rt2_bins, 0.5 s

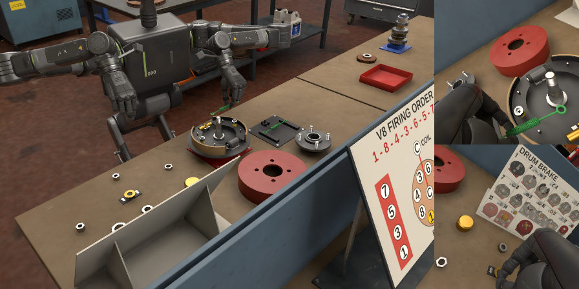R 418 -262 1040, 0 0 -100, 100 -2 0, 0, tips 15 39 123, 17 51 125, 6 44 68, -10 41 61, -21 40 55. L 410 111 951, 2 -17 -98, -99 -15 0, 0, tips 15 -36 124, 16 -58 126, 6 -45 66, -10 -41 59, -21 -40 54. Base. Camera 1410 -585 1639, -69 44 -58, 55 83 -3

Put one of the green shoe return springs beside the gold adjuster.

0 128 127 128 128 128 128 255 128 128 128 128 128 128 128 128 128 128 128 128 128 128 128 137 77 103 129 128 128 255 128 128 128 128 128 128 128 128 128 128 128 128 128 128 128 128 128 128
